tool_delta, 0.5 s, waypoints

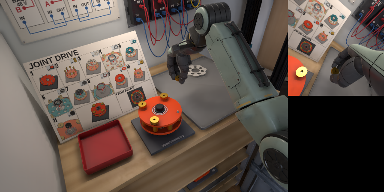R 89 378 575, 0 100 -1, -38 1 93, 19, tips 19 37 148, 30 76 150, 8 75 150, -14 52 67. Base. Camera 504, -7 62 78, 99 11 0

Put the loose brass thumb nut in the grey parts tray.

R444589552499500500485t502515496i500494498m500493497r500500500 B500500500
